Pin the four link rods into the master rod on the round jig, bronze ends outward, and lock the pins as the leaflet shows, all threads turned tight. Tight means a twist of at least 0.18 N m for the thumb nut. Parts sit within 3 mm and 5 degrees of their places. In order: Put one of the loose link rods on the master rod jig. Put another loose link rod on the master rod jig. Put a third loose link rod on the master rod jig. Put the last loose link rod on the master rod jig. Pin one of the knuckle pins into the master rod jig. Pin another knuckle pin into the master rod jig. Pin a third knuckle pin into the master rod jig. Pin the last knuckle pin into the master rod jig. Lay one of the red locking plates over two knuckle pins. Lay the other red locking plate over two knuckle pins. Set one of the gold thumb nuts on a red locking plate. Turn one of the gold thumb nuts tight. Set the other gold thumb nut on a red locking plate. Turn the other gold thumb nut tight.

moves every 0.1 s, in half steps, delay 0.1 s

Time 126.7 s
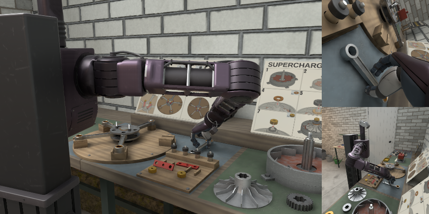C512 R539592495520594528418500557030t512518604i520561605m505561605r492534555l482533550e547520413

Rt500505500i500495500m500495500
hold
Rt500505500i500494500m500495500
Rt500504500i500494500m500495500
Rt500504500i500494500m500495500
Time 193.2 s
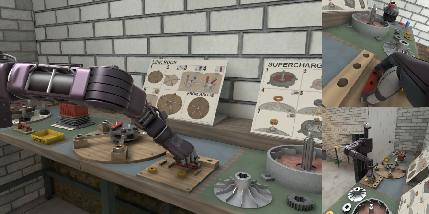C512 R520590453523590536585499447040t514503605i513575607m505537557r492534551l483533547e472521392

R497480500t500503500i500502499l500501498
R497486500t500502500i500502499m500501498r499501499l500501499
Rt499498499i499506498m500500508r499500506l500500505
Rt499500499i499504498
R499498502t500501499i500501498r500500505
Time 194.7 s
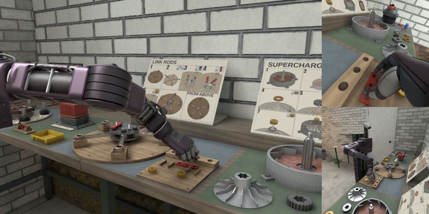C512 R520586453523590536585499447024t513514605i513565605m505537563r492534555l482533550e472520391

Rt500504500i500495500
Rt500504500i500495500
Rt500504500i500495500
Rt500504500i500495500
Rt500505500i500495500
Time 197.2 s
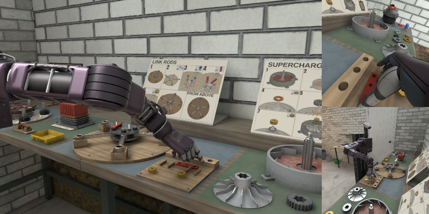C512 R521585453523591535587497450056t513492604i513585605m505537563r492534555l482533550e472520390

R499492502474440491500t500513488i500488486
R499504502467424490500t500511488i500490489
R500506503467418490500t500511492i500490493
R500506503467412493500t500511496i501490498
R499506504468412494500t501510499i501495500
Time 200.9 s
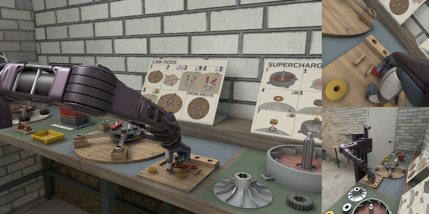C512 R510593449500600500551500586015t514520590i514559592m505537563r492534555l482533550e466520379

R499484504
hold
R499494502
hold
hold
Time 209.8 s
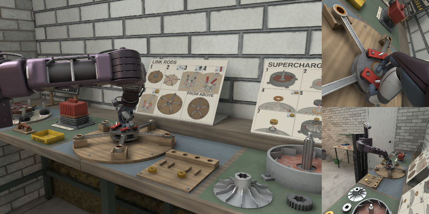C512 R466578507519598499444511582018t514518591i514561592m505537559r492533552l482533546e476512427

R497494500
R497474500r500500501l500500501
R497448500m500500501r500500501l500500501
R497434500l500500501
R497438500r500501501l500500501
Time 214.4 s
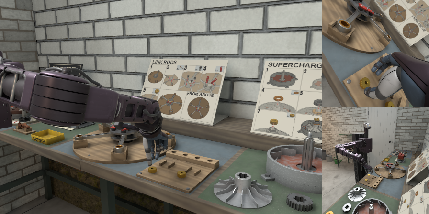C512 R493583444500600500525500597036t512515604i520564605m505564605r492534556l482533550e457520366

R499516502
R500532500
R500540500
R499536502
R497522500
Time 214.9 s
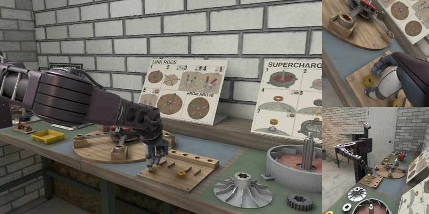C512 R493589444500600500525500597036t512515604i520564605m505564605r492534556l482533550e458521367

R497510500
hold
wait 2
Rt500505500i500496500m500496500
hold
Ri500496500m500496500
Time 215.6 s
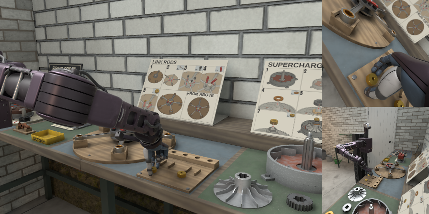C512 R493591443500600500525500597032t513517604i520562605m505562605r492534556l482533550e458521367

Rt500504500i500496500m500496500
Ri500496500m500496500
Rt500503500i500496500m500496500
Rt500503500i500496500m501496500
Rt500504500i500496500m501496500
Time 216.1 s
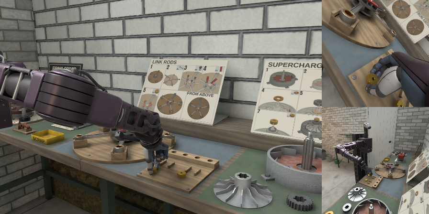C512 R493591443500600500525500597021t513522604i520556605m505556605r492534556l482533550e458521367

Rt500499500i500501500m500496500
Rt500501500i500499500m499500500
Rt501507498i499497499m500499499r500500499l500500499
Rt501511498i499495499m500498499r500500497l501500498
Rt501508498i499496499
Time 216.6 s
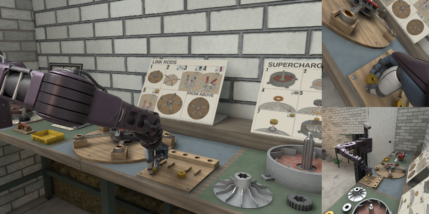C512 R493591443500600500525500597019t513523604i520555605m505554605r492534555l482533550e458521367

R497498503m500497499l501500498
R497482503i500495499r500500498l500500498
R499454502r500500498l500500498
R499424510501496496500r500500498l500500498
R499402526503490490500t500508498r500500498l500500498
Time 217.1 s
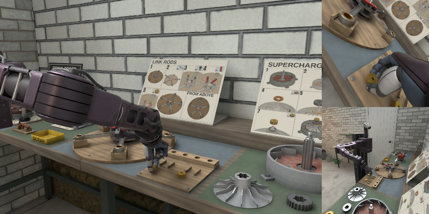C512 R493587444500600500525500597018t513523604i520555605m505554605r492534552l482533547e457521367

R497396556505476478500m500496499r500500498
R497402584509464468500t501509498i499495499r500500498l500501498
R484418605511452462500t501510498r500501498
R462434612513444461500i499494498m500495498
R436450611511438465500l500501499
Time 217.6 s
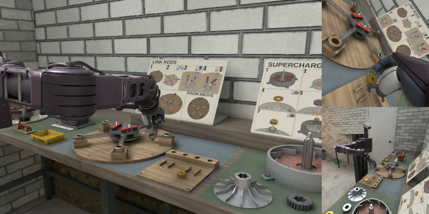C512 R492564460521597509499491600018t512524604i520555606m506554605r492534548l482534544e462518373

R416464604508436472500
R406480601501434480500r499501499
R405490603496432486500e543458597
R413502608488432495500e545454626
R425506615480432502500e540462653
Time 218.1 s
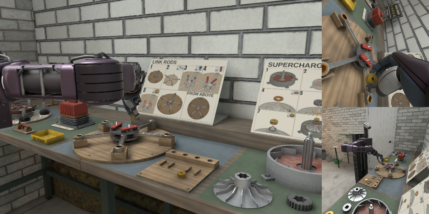C512 R474557483530592525451492587018t512523604i520554605m506553605r491535547l482535543e471514387

R431512620471432512500e529484682
R439512624463432519500t502511497r500501499
R445512614461440522500
R451518595463450521500
R463530565471466515500
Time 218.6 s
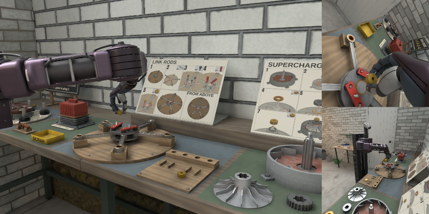C512 R458560512506599510411501545018t513523604i520555605m506553605r491536547l482535543e474511439

R480542533484482510500
R492540509
R500524500500500500500
hold
hold
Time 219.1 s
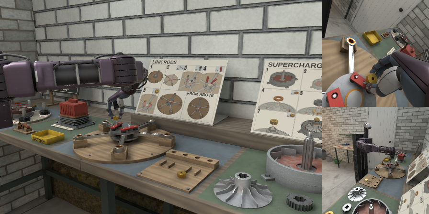C512 R454568518499600500406499534018t513523604i520555605m506553605r491536547l482535543e471516448

hold
hold
hold
R497498497
hold
hold
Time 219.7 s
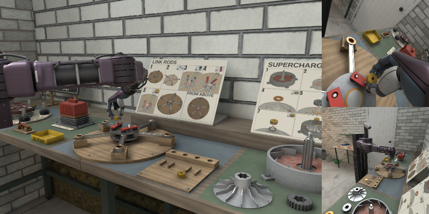C512 R454568518500600500406500534018t513523604i520555605m506553605r491536547l482535543e471516448

hold
R497506500t502512496i499493498m499495498
R497512503t502515496i498492498m499494498e498500506
R496518502
R497516500
R497516497
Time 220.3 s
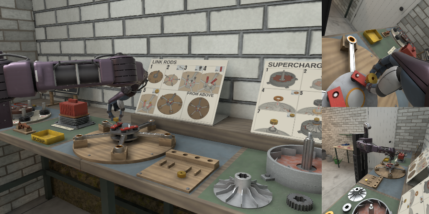C512 R454570518500600500406500534017t513524604i520555605m505553605r491536547l482535543e470517448

R497514497500506500500
R497510497498546499500
R497504497498588499500e522468437
R497502497500610497500
R497502497501608498500
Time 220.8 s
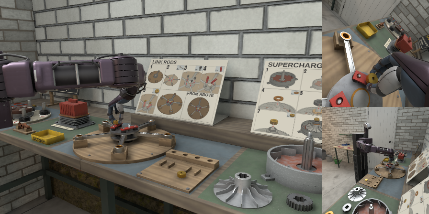C512 R454573518501600499418501558017t512524604i520555605m505553605r491536547l482535543e473515443

R496502499502596501500e494418479
R496502499503578503500
R496502499502564501500
R496502499499558502500e475438523
R494504498497560500500e495488506
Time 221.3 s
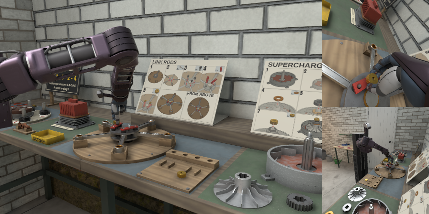C512 R454573518501600500477500597017t512524604i520555605m505553605r491536547l482535543e471497439

R494504498497580500500e519548487
R496502499501604498500
R497502500503620500500
R497502500501626498500e478512568
R496502502500628500500e454476594
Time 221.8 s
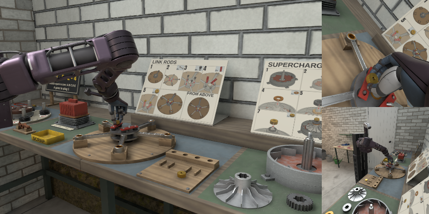C512 R454573518500600499545501589017t511525604i520555605m505554605r491536547l482535543e471501441

R496504502498628499500e425446615
R497504500500630497500e404436618
R497502500498628496500e398448607
R498502499498628499500e398466595
R499502502498624499500e415492578
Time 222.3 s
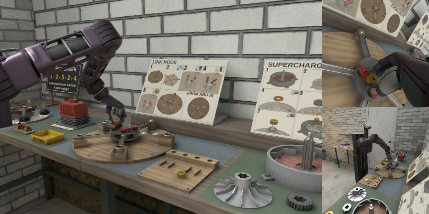C512 R454573518500600500600500507017t511524604i520555605m505554605r491536547l482535543e455492465

R499500502501588498500
R499502502500544497500t504514496
hold
R499502502500502500500
hold
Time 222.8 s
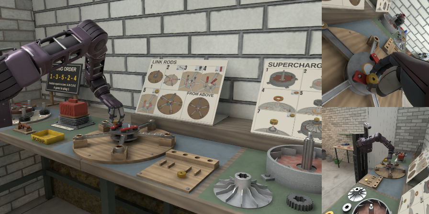C512 R454573518500600500587500450017t512524604i520555605m505554605r491536547l482535543e444491475

R500502500500498500500t502508498i500495499m500496499
R500502500500492500500t500501500i500499500m500499500
R500502500500468500500t500498500i500502500m500502500
R500502500499430502500t500496500i499504500m500504500
R500500500500396500500i500504500m500505500
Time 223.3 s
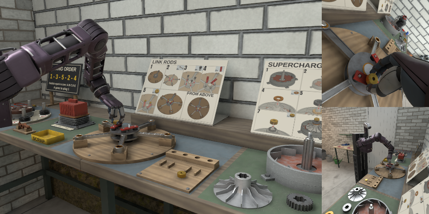C512 R454573518500600500592500462021t512522605i520556606m505555605r491536547l482535543e445489473

R497500497500380500500m500503500e564492431
R496498499500376500500t500499500i500501500e585514412
R496498499500374500500m500501500r500499501l500500501e600542396
R499496502502374501500l500499503e593554388
R498498499502376501500t501500500r500498505e577556392
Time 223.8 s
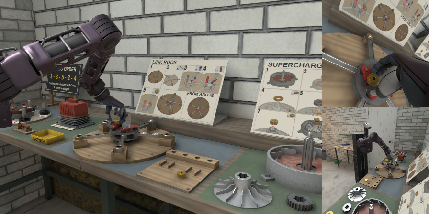C512 R454573518500600499588500547027t512519605i520559606m505559605r491536547l482535543e459490458

R500498500502382501500r500499504l501498504e555542405
R498500499500390500500l500500503
R498500499500398500500r500500502e510494464
R499498502502412501500l500500501e500484484
R502496504503426500500r500500502l501500501e507510485
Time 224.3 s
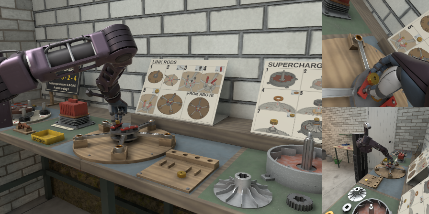C512 R453573517500600498506502600027t512519605i520559606m505560605r491534552l481534548e470496439

R502496504503434500500
R500498500500434500500r500500502l500500501
R498500499500424500500r500500502
R496498499500410500500
R497498500500396500500
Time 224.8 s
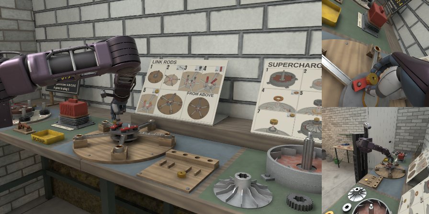C512 R454573518500600499450501586027t512519605i520559606m505560605r492534555l482533549e474511437

R496498502500386500500e481554568
R494500500502402501500
R494498500502442501500
hold
hold
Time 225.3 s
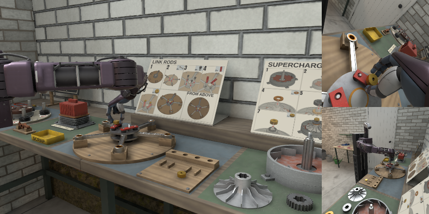C512 R454572518499600500406499534027t512519605i520559606m505560605r492534555l481533549e471519448

hold
hold
hold
R497500500
R497502500
hold
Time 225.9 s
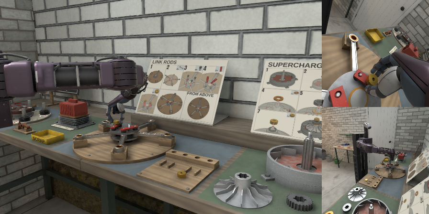C512 R454573518500600500406500534027t512519605i520559606m505560605r492534555l481533549e471519448

hold
hold
R497498500500504500500t500505500i500494500m500495500l501499501
R497498500500508500500
R497498500500516500500t500505500i500494500m501495500
R497498500500528500500t500500499i500499500m501495500
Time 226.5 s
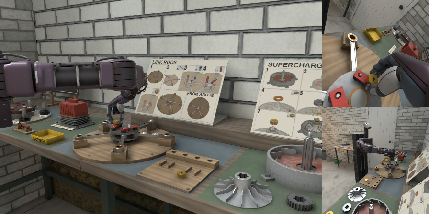C512 R454573518500600500408500538021t512522605i520555606m505555605r492534555l482533550e471519447

R497498500498562499500t500502499i500498499m500499499
R497498500500592497500t501509498i500495498m500497498r500500499l500500499e518454442
R498498499501602498500t502516496i499492497m499495497r500500497l500500498
R497498497503598500500t504520494i499490497m499492497l501500498
R497498500502588501500i498490497l501500498e488410492
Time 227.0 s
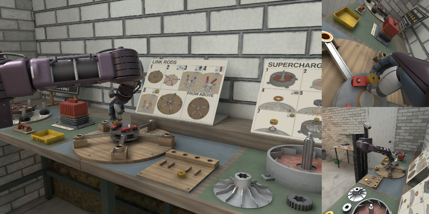C512 R454573518501600499450501587017t511524604i520554605m505554605r492534553l482533549e474509437

R496498499500578500500t505517495r500500498l501500498e482414506
R494498498500570500500i498490497r500500498e485448511
R493498499500566500500r500500498l500500498e501498496
R494498500500576500500e510540498
R494498500500598500500r500500498l500500498
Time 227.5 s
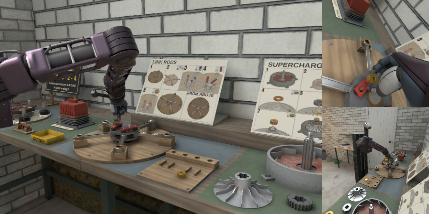C512 R454573518500600499508501600017t511524604i520554605m504554605r492534551l482533546e472501437

R496498502501616498500
R496498502501622498500e477504570
R496498502501622498500t506517495i498489497r500501498l500501499e455464593
R496498502498624499500e429434611
R496498502498624499500e408426616
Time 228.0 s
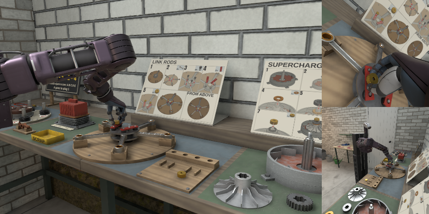C512 R454573518499600500586501551017t512524604i520554605m504553605r492534548l482533544e465499453

R496498502498626499500e394432612
R497498500500626497500r500501499l500501499e394452599
R497498500498624499500e409482582
R497498503498600499500e435502558
R497498503498556499500
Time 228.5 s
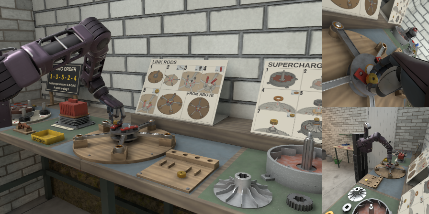C512 R454573518500600500591500458017t512524604i519554606m504553605r492535547l482535543e445490474

hold
R496498502500504500500
hold
hold
R497498503499494502500t503513496i499492497m500495498r500501500
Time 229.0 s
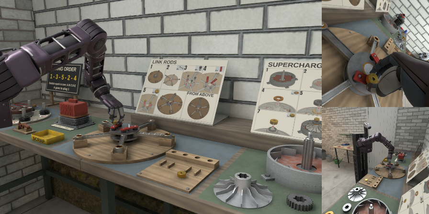C512 R454573518501600501587500450017t512524604i519554606m504553605r492535547l482535543e443490476

R499498502499482502500t501505499i500497499m500498499r500501500e511498491
R499498502499446502500t500499500i500501500m500501500r500499500
R499498502499408502500t500497500i500503500m500503500r500499500
R497498500499382502500t500496500i500505500m500505500e555482439
R496498499500374500500e579504420
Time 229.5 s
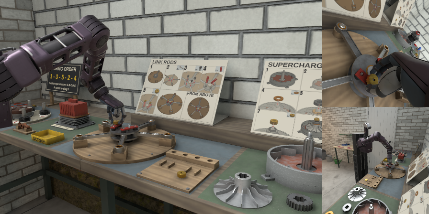C512 R454573518500600500600500499023t512520605i520557605m504556605r492535547l482535543e449487469

R496500499500376500500i500503500e591526406
R497500500500376500500r500498502l501498502e591546396
R497498500500374500500m501501500r500499505l500499504e586556387
R500498500502376501500
R501498498502386501500i500499500r500500503l500500502e542532420
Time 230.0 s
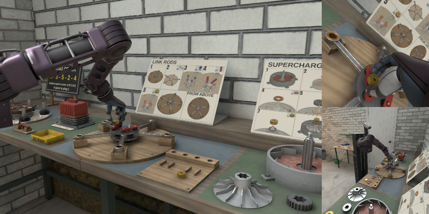C512 R453573518500600499553501585028t512519605i520560606m505559605r492534551l482533546e468496446

R498500499500394500500t501500500r500500502l500500501
R499500502500408500500l500500501
R500498503503422500500r500500502l500500501e501492490
R500496506503434500500r500500502l501499503e514534483
R500498503503438500500
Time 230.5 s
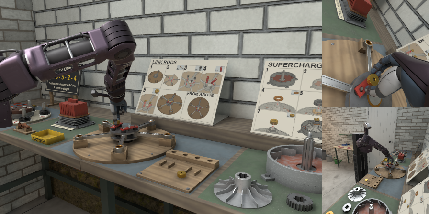C512 R454573518500600499483501599028t513518605i520559605m505559605r492534554l482533548e471497439

R500500500500430500500l500500501
R498500499500416500500r500500501l500500501
R496498499500402500500
R496498499500390500500e489562553
R494498500502388501500
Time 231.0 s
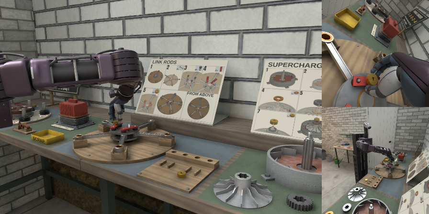C512 R454573518500600499430501571028t513518605i520559605m505559605r492534555l482532550e474513438

R494498500502420501500
R496500499500462500500
hold
R498500499
hold
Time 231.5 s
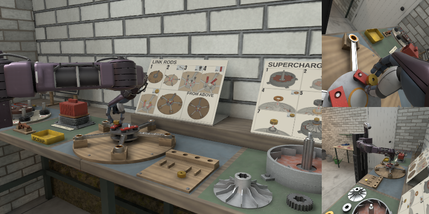C512 R454573518500600500406500534028t513518605i520559605m505559605r492534556l482532550e471519448

R499500502500502500500t500505500i500495500m500496500
R497500500500506500500
R498500499500512500500t500505500i500494500m500496501
R498500499500520500500t499500500i500494500m500496501
R498500499500544497500i500499500m500495500
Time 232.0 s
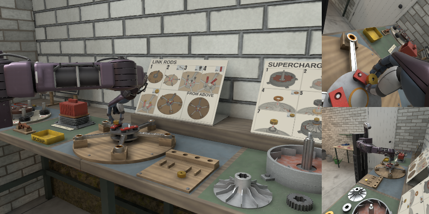C512 R454573518499600500409500541020t512522605i520555606m505555606r492534556l482532550e471519447

R500500500500578497500t500501499i500497499m500499499e517464446
R500500500501600498500t502509498i499495498m500497498r500500499l500500499
R498498499502602501500t503516496i499491497m500494497r500500498l500500498
R497498500502592501500t503520494i498489496m500491496r500500497l501500498e494416482
R497498500500582500500t503518495l501500498e482406506
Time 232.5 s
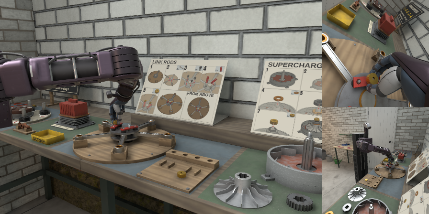C512 R454573518500600499457501590018t512523604i520554605m505554605r492534554l482532549e474507437

R496498499500574500500i498489497r500500498l501500498e482426508
R494498498500568500500m499492497r500500498e494476500
R496498499500570500500r499500498l500500498e508526494
R496500499500588500500
R497498500501608498500t505518495r500500498l500500498
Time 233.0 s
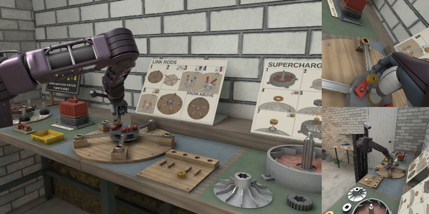C512 R454573518500600499516501599017t511524604i520554606m505554605r492533551l483533546e473502438

R496498502501620498500
R496498502501624498500i498488496r500501498l500501498e468488581
R496500502500624500500e442452605
R496500502498624499500e417424616
R497498500498624499500e401428613
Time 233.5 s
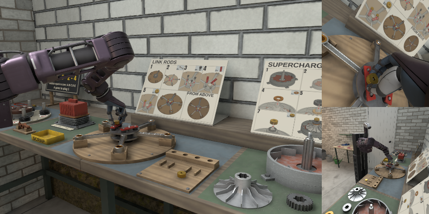C512 R454573518499600500586501551017t511523604i520554606m505553605r492534549l482533544e467501451

R497498500498624499500t505518494r500501499l500501499e399446600
R497498500498626499500e402470590
R497498503498616499500e419494573
R497498503498580499500
Rt505519494m500493497r500501499l500501500
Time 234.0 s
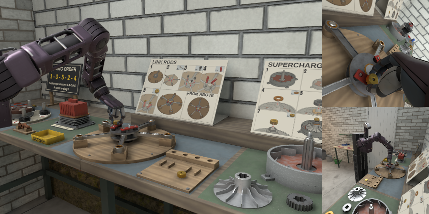C512 R454573518500600500589500454017t511523604i520553606m505553605r492535548l482534543e444490475

R497498500500510500500
hold
hold
hold
R497498500499494502500t503510498i499495499m500496499
R497498500499482502500t500501500i500499500m500499500
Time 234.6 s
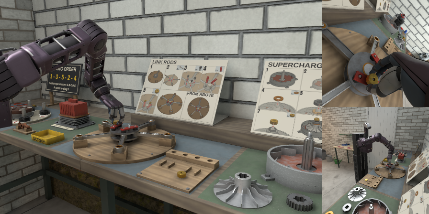C512 R454573518501600500587500450018t511523604i520553606m505553605r492536547l482535543e443491476

R499498502499446502500t500498500i500502500m500502500e521486476
R499498502499408502500t500496500i500504500m500504500
R496500499499382502500t500496500i500505500m500505500e556482437
R494500498499376502500e575502422
R496500499500374500500t501500500i500503500r500500502l500498502e588524407
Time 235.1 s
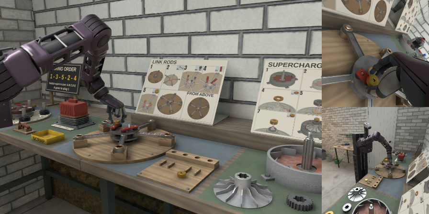C512 R454573518500600500600500510027t511518605i520558606m505558605r492536547l482535543e453488465

R497498500502376501500r500499503l500499502e592546395
R497498500502376501500r500498506l501498505e586556387
R500498500502380501500l500500503
R501500498501386498500m501501500r500500503l500500502e541532422
R500500500500394500500r500500502l500500501
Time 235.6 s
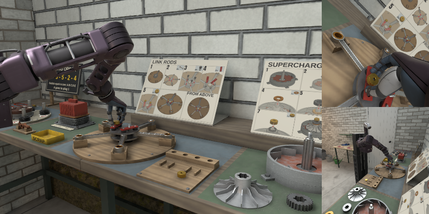C512 R454573518499600499553501585028t512519605i520560606m505559605r492534552l482533547e468496445

R499500502500406500500l500500501
R502496504502422501500r500499502l501499502e501492490
R500496506503434500500l500500501e516536482
R500498503503438500500l500500501
R500500500500430500500l500500501
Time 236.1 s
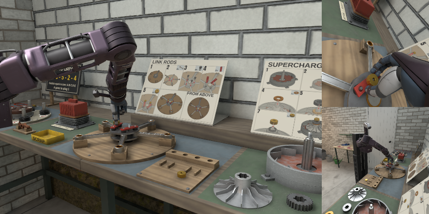C512 R454573518500600499478501598028t512519605i520560606m506560606r492533555l482533549e472501437

R498500499500416500500
R496500499500402500500
R496500499500390500500e488562548
R496498499502388501500
R494498500502420501500
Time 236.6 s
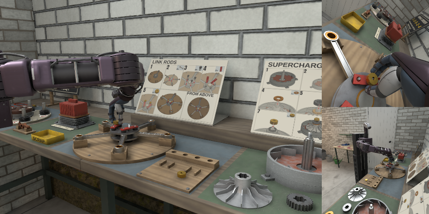C512 R454573518500600499418501557028t512519605i520560606m506560606r492533555l482533550e472518445

R496498502500462500500
hold
R498498499
hold
hold
